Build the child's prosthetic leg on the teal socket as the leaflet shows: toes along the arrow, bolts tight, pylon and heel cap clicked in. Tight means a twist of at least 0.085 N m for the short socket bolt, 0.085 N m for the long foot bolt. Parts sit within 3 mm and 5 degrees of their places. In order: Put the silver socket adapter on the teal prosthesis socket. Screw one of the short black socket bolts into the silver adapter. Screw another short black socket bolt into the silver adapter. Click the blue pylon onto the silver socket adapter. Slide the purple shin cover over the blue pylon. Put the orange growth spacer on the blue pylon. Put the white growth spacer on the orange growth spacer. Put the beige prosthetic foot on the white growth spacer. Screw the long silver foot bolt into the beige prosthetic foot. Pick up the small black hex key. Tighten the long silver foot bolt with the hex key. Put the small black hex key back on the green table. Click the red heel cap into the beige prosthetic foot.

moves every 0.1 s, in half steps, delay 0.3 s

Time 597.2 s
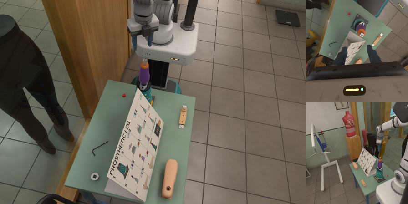C556 R495668424501600499592500539054e522579512

R448576412489508498500
R448576412489508498500
R450578411489508498500
R452580413487508499500
R454582412487508499500
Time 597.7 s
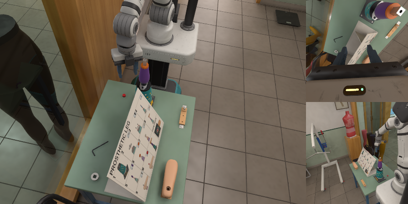C556 R481687401502600492594501533054e512582485

R456582412489508498500
R456582412489506498500
R458584411489506498500
R460584413489508498500
R462584412489508498500
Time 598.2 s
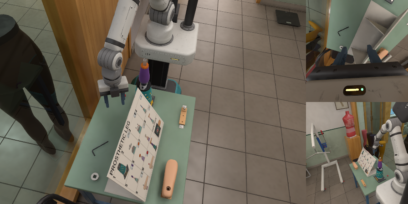C556 R469709378502598483597502526054e500594460

R462586412489508498500
R463588414489508498500
R465588414489508498500
R465588416489508498500
R467590415489508497500
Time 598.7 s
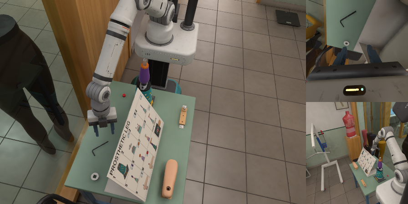C556 R458732356503597475598502519054e489615439

R469592417489506497500
R472592418489506497500
R475586430491506498500
R480576443494506499500
R489552464
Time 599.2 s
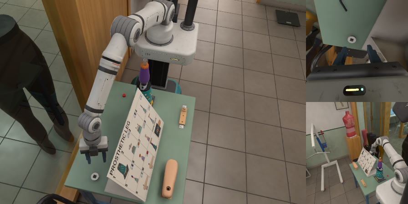C556 R449757334504594467599501512054e481644424

R495530481
R498510492
R500502498498500500500
hold
hold
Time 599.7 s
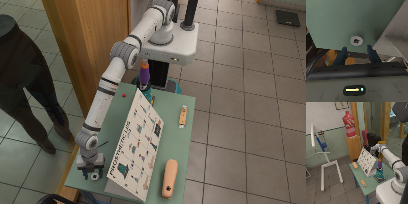C556 R446772323503593463600500509054e479671418

hold
R500506502500500500496
R501514506
R500522508
R500526508
R499522506
